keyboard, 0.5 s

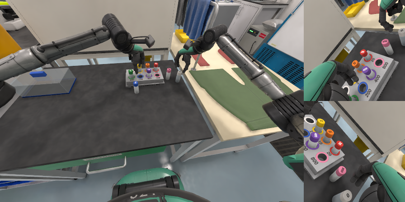R 171 328 502, 0 100 -1, -46 1 89, 44, tips 15 18 124, 24 76 125, 7 76 125, -10 40 66, -21 39 59. L -58 299 450, 1 100 2, -29 2 -96, 44, tips 15 -17 125, 24 -76 125, 6 -76 125, -10 -40 66, -21 -39 59. Base. Head -8 42. Camera 1249, 2 78 62, 100 -2 0

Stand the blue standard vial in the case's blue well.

L> a16 f20 s42 e1 x1
